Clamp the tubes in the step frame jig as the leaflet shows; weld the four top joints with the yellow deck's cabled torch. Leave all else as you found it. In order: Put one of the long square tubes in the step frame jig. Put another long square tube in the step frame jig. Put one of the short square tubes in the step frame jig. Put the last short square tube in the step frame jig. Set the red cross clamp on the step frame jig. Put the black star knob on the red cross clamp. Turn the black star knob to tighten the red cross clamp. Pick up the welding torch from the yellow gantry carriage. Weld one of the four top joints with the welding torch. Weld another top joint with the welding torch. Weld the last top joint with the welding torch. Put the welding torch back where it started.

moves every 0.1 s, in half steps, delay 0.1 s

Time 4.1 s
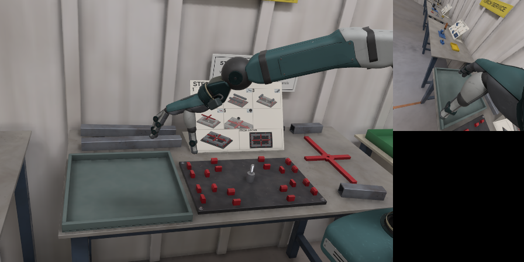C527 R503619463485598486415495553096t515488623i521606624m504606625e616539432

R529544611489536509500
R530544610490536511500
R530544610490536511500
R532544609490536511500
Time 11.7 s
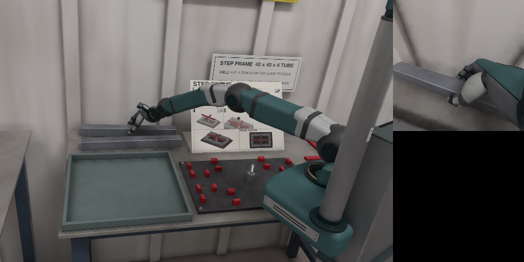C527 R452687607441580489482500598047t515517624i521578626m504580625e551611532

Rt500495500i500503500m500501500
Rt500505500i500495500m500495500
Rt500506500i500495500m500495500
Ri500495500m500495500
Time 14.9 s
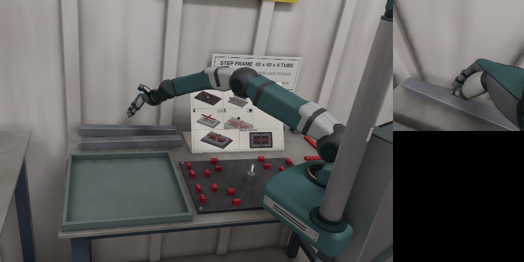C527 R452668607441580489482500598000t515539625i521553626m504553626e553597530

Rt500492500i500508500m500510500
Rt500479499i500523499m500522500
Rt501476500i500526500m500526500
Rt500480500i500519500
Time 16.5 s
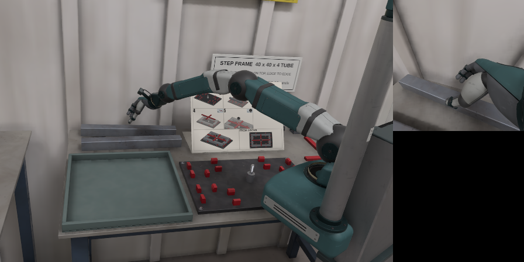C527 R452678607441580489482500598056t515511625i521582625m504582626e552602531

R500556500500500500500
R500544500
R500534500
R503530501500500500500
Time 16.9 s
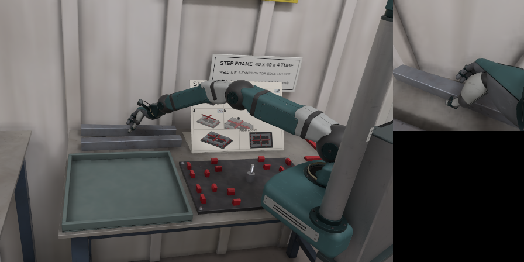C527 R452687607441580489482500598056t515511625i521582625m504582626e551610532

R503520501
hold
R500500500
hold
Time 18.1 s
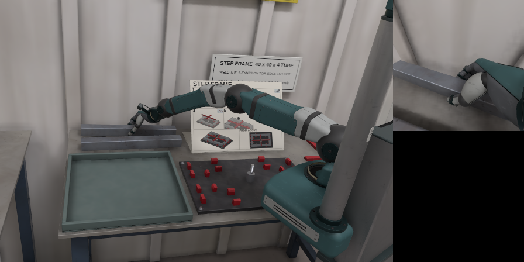C527 R452688607441580489482500598039t515517624i521571625m504571626e551612532

Ri500496500m500501500
Rt500506499i500498499m500497499
Rt501517497i499491498m500493498
Rt502527493i499484495m500490497
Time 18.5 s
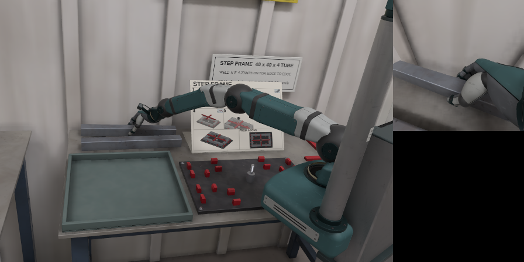C527 R452688607442580489482500598036t515519624i521570625m504570625e551612532

Rt503529492i499482495m500489497
Rt503529492i500481495m500488497
hold
hold
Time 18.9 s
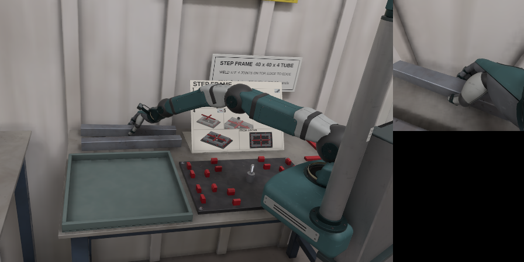C527 R452688607441580489482500598034t515520624i521569625m504569625e551612532

Ri499482494
hold
hold
R500498500
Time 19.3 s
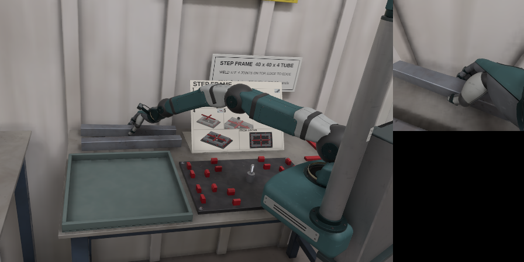C527 R452688607441580489482500598034t515520624i521569625m504569626e551612532

R500496500
R500494500
R500490500
R500488500
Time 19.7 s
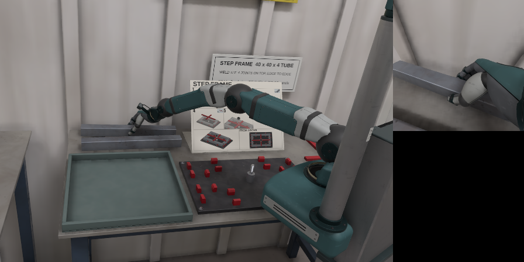C527 R452688607442581489482500598034t515520624i521569625m504569626e551611532

R500486500
R500482500
R500480500
R502478499
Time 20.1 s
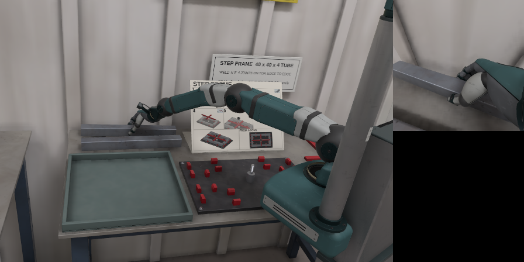C527 R452687607442581489482500598034t513520624i521568625m503569626e551611532

R501478497
hold
hold
hold
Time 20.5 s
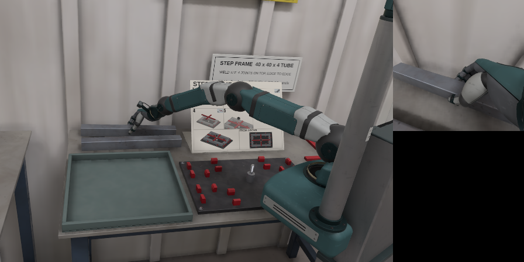C527 R452686607442580489482500598034t513520624i521569625m503569626e551610532

hold
hold
Rt502510501i501493500m500493501
Rt502511501m500491500
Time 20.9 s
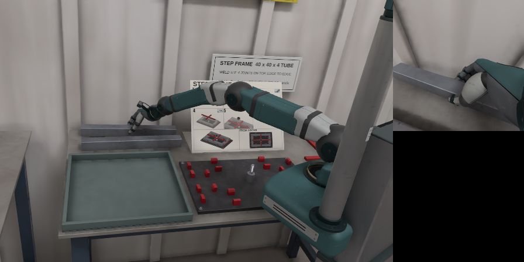C527 R451685607441580489482500598036t512518625i522568626m503569628e551610532

Ri501493500
Rm501492499
Rt502512500i500493500
Rm501492499
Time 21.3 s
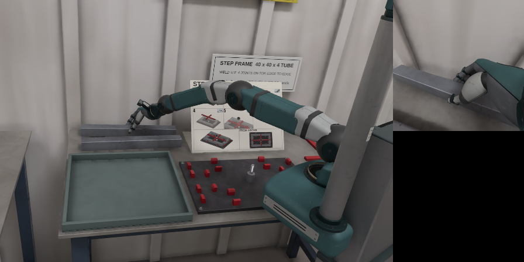C527 R452685607441580489482500598036t512518627i523568627m503568629e551609532

R501502497t502512500m500492499
hold
hold
hold
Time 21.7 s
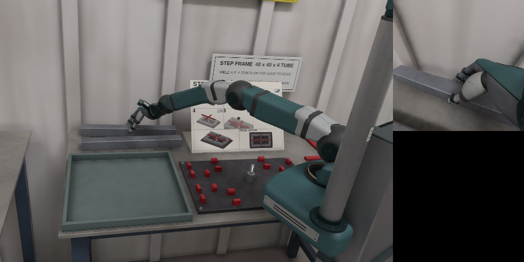C527 R452684607441580489482500598036t512518627i523568628m503568630e551609532

hold
hold
hold
hold
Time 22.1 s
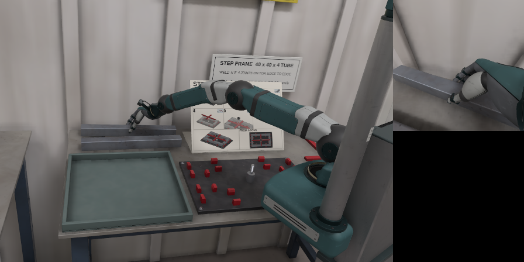C527 R452684607441580489482500598036t512518627i523568628m503568630e551609532

hold
Rt501507500i500496499m500496499
Rt500501500i500499500m500499500
R500508496t501500500i500501500m500501500
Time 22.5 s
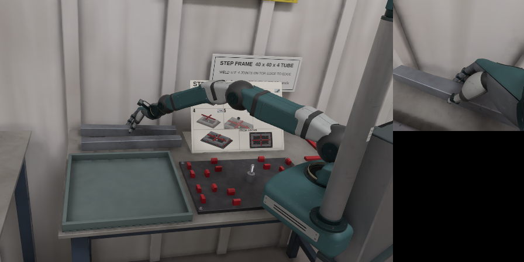C527 R452684607441580490482500598037t512517628i523569628m503569630e551609532

R500516493t500501500i500499500m500499500
R500524493498498497500t500501500i500499500m500499500
R501526495
R501522495
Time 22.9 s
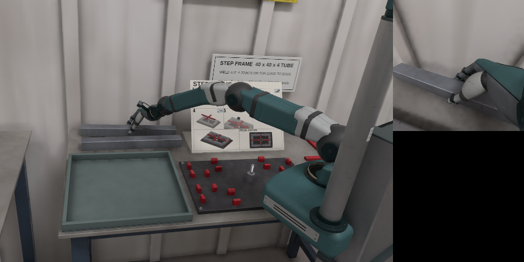C527 R451687607442581489481500598039t512517627i523571628m503571631e551611532

R501514495t500501500m500497499
Rt500503499i499496499m500496499
hold
Ri499495499m501495499
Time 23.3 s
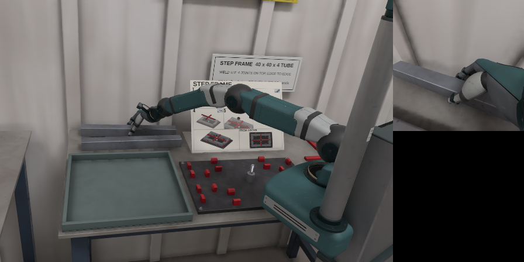C527 R451688607442581489481500598037t512518627i523571628m503571631e551612532

Rt503485499i498482495m502482493
Rt503498500i498475492m502479491
Rt503514499i498472490m501478491
Rt502524499i498483494m500490496
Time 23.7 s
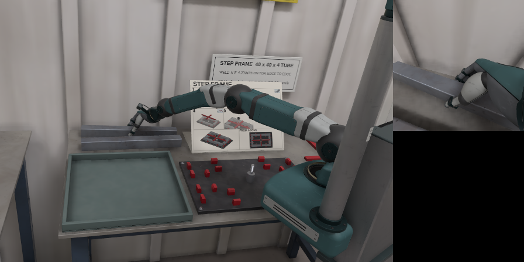C527 R452689606442581489481500598035t514508626i523558625m504558626e551612532

Rt501524498
hold
hold
Ri500484493
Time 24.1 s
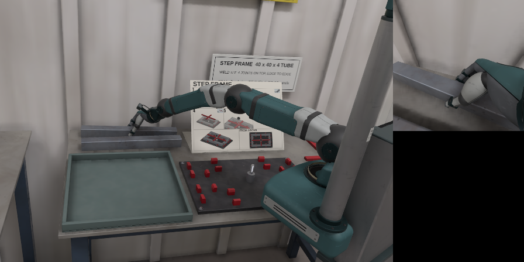C527 R451688606442581489481500598035t514509626i520558625m504558626e551612532

hold
hold
R501502497502498499500t500523498
R500500496507496500500
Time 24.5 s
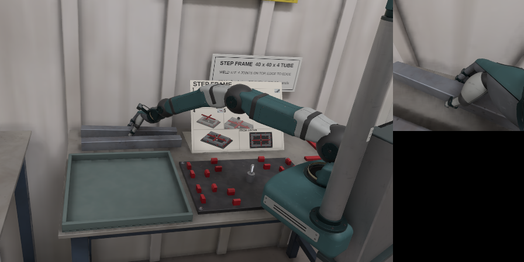C527 R452689606442581490480499598035t515508626i522558625m504558626e551612532

R501498495513492502500
R502496492516492504500
R502496492519490505500t497523499m501493497
R501494490524490505500
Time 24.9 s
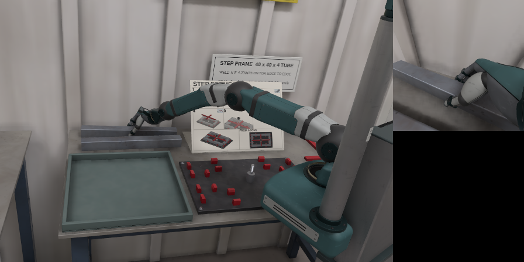C527 R452688606441580495476488596035t517509626i522559625m504558626e551608531

R503494489525490506500t494523498
R503496489525490506500
R503496489525492506500
R500496488524492509500t491522497m500494497
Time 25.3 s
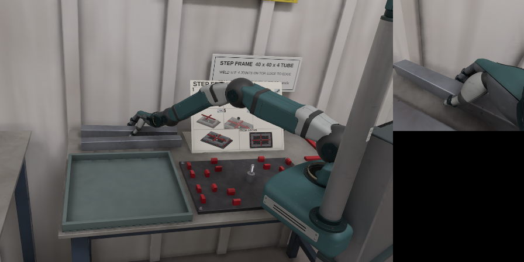C527 R453687605437577506471469591035t518509627i522560626m504557626e551606531

R500496488524492509500
R499498487525492506500t490523498m500495498
R499498487523494507500
R497498488520494507500t488523497
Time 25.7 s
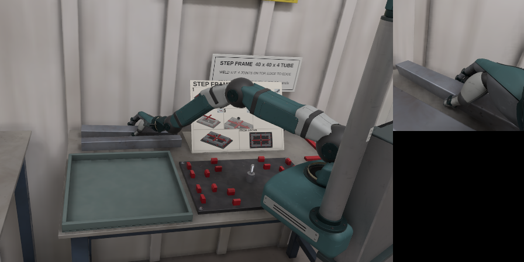C527 R453686604433572514470456584035t518508626i522559626m504557626e551606531

R497498490t487520498
R495496491505498501500
R496492493
R496490493t486520497
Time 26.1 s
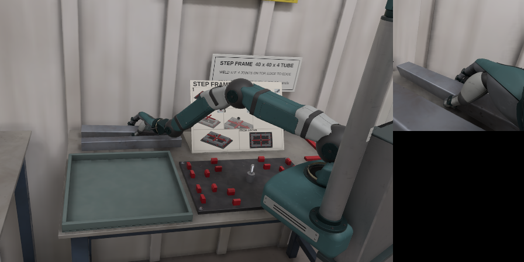C527 R453686604431570516470451582035t517508626i522559625m504557626e551606531

R496486493
R495484491t487521497m500497499
R495482491t490524497
R495482491
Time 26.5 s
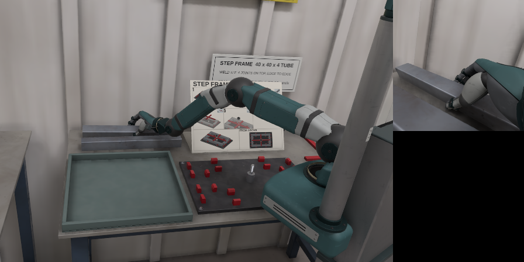C527 R453685604431570517470451582036t509506625i522558625m504557626e551605531

hold
Rt497524499
R495488491t499524499
Rt501524499
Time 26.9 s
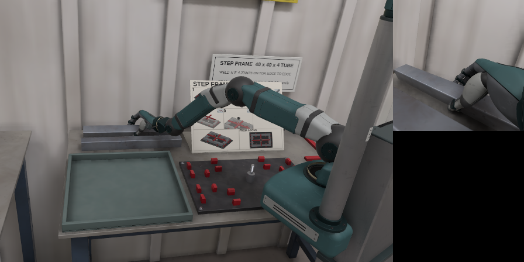C527 R453684604431570517470451582037t505506625i522558625m504557626e551605531

hold
Rt503524499
hold
Rt505524499
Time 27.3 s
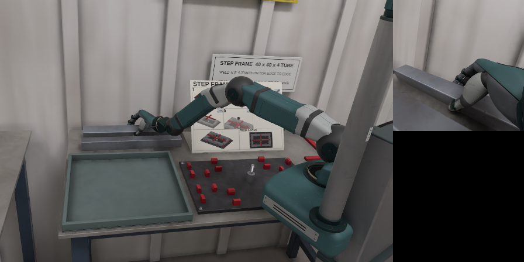C527 R453684604431570517470451582037t505506625i522558625m504557626e551605530

hold
R497494495499500498500t506524500
R497498495496500498500
R499502498489502497500t507524500m500498500
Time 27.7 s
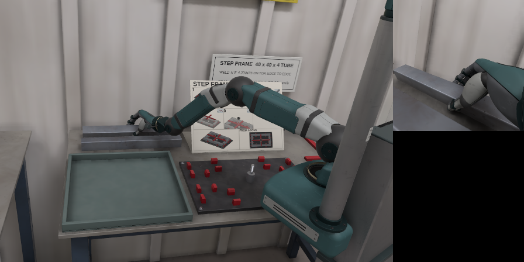C527 R452684604431571516470452582036t506506625i522558625m504557626e551605530

R498504501484504496500t508525499i498483494m500497500
R498506504480504493500
R498508504477506493500t507525498i498482493m500496498
R499508505475506494500t507525498i499480492m500494498
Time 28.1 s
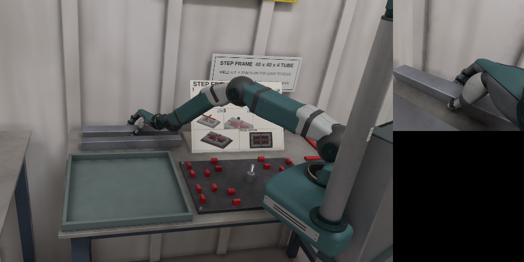C527 R452684605434574509471464589036t509508625i520559626m504558628e551605531

R499508505476508495500
R501510506476508495500
R501508506476510495500
R503508505479508496500t508525498
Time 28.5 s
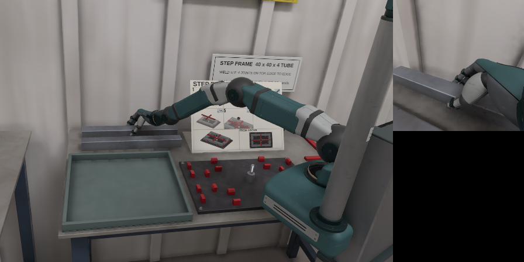C527 R451686606437577499476482596035t509509625i522559626m503558628e551606531

R503508505485508498500
R504506502490504499500
hold
hold
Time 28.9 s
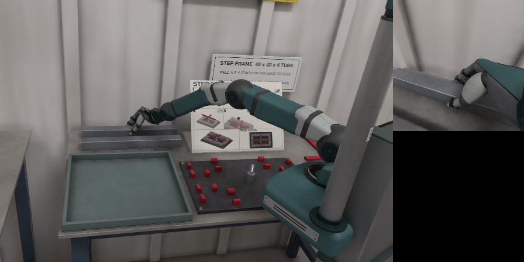C527 R451686607437578496478488597035t510509626i523559626m503559628e551608531

R500498500
Rt508524498
R502500499
hold
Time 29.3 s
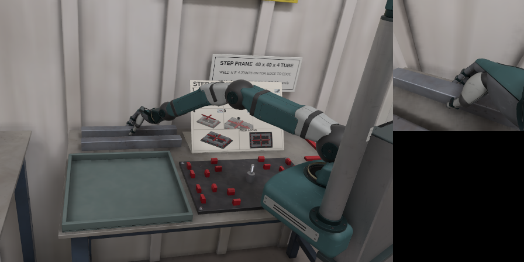C527 R451686607437578496478488597035t511509626i523559626m503559628e551608531

Rt509525498
Rt506516499i498487495m500496498
Rt501504500i499497499m500499500
Rt499498500i500502500m500502500
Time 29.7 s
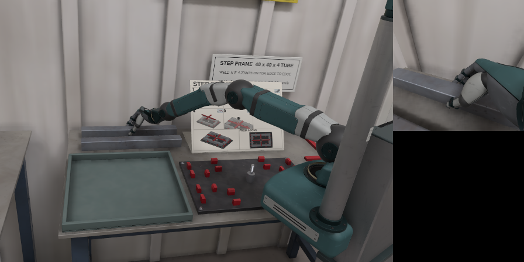C527 R451686607437578496478488597037t511508625i522560626m503559629e551608531

R504500500t499497500i501503500m500504500
Rt500496499i501508499m500508498
Rt503491498i501524498m501522498
Rt504488498i499528499m501525498
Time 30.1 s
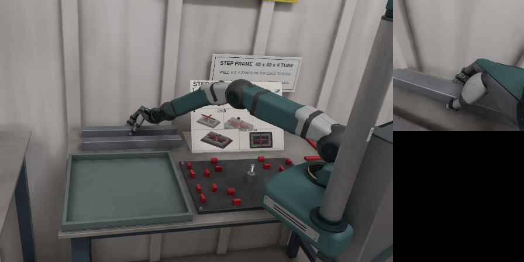C527 R451686607437578496478488597061t512501624i523577626m503575627e551608531

Rt503495500i498519500m501517499
Rt502504501m500510499
Rt501508501i499501500m500504499
hold
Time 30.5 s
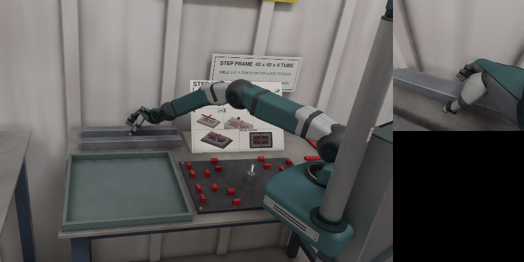C527 R451686607437578496479488597073t515501625i521590626m504589626e551608531

hold
hold
hold
hold
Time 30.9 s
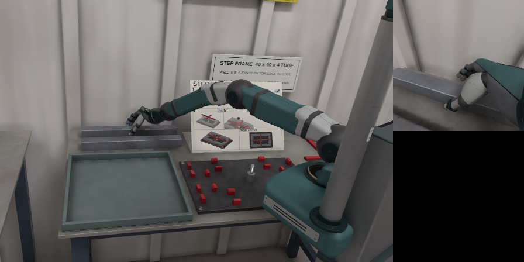C527 R451686607437578496479488597071t515504625i521589626m504589625e551608531

hold
R503504498497500495500t500506500i500496500m500495500
R507508496494498490500t500509500
R508508493493496483500t500503500i500496500m500495500
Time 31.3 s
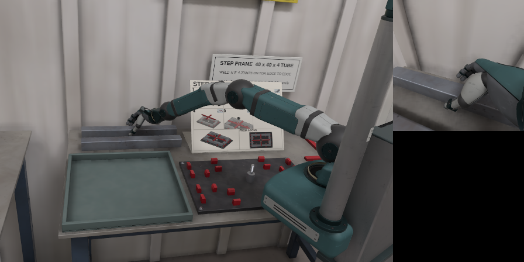C527 R452687606441581493477492597061t515510625i521586626m504585625e551608531

R508508493492496482500t500502500i500496500m500496500
R505506492491496485500t500502500i500496500
R503504493493498488500m500498500
R502502496496498493500t500500499
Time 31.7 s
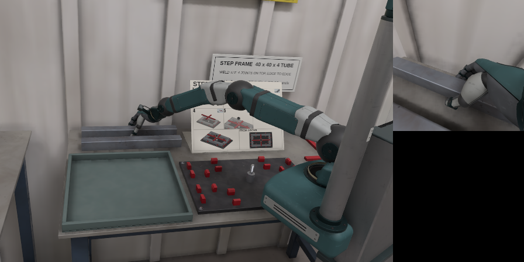C527 R454689604450586487475500597056t515512625i521582626m504582625e551609531

Rt500507499i500494499m500496499
Rt500503500i500497500m500498500
Rt500499500i500501500m500501500
Rt500504500i500495500m500496500
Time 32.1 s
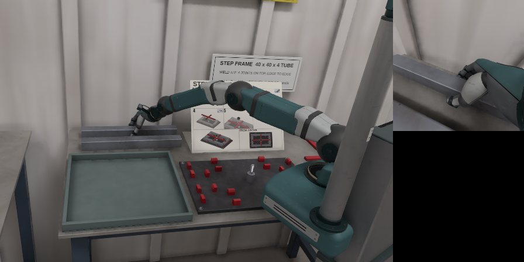C527 R454689604450586487474500597050t515514624i521579625m504580625e551609531

Rt500504500i500495500m500495500
Ri500495500
Rt500504500i500495500m500496500
Rt500504500i500495500m500495500
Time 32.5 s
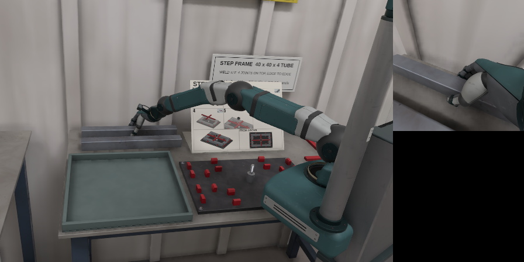C527 R454689604450586487474500597041t515519624i521573625m504575625e551609531

Rt500504500i501500500
Rt500500499i500499500m500501500
Rt501511498i500492498m500498499
Rt502522495i499484496m500493498
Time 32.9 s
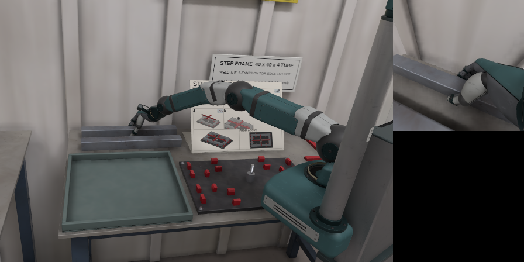C527 R454689604450586487474500597037t515521624i521572625m504573625e551609531

Rt502529492i499480494m500490497
hold
Rt502528491i499479494m501489497
hold
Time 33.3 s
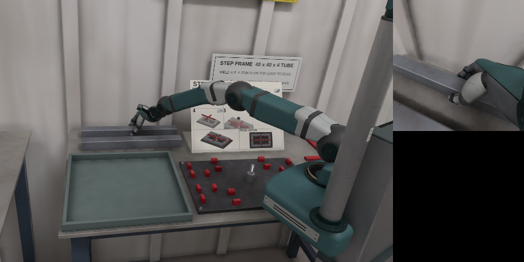C527 R454689604450586487474500597034t515523624i521571625m504572625e551609531

hold
hold
R501500497
R501500495
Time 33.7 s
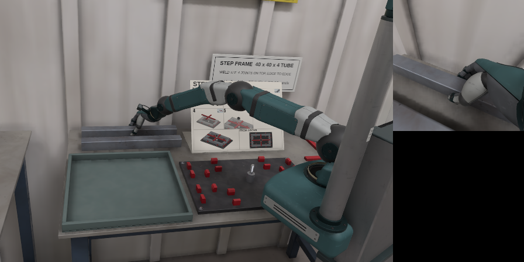C527 R454689604450586487474500597034t515523624i521571625m504572625e551609531

R501500495
R502500492
R502500492
R502500492
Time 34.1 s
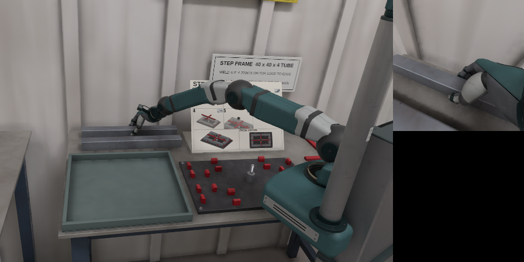C527 R454689604450586487474500597034t515523624i521572625m504572625e551608531

R502500492
hold
hold
R500500496
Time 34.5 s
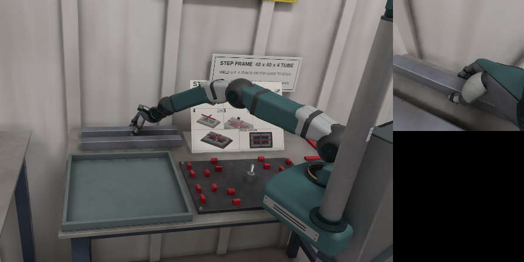C527 R454689603450586487474500597034t515523624i521572625m504572625e551607531

hold
hold
R499500498
hold
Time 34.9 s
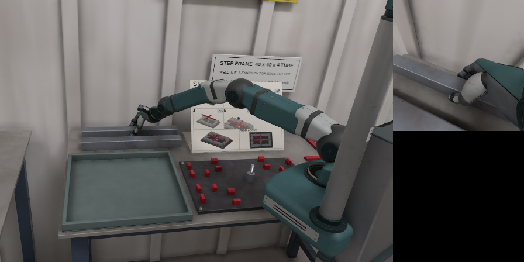C527 R454689603450586487474500597034t515523624i521572625m504572625e551607531

R498500501
R497500502
R498500504
R498500504
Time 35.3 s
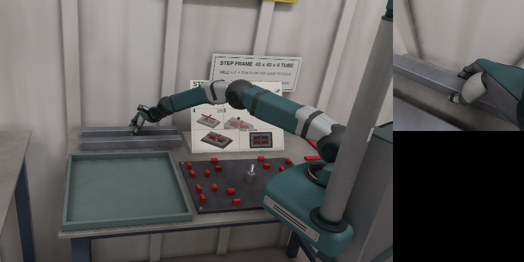C527 R454689603450586487474500597034t515522624i521571625m504571625e551608531

R497500507
R497500507
R497500507t503530491i500482495m500492497
R497500507
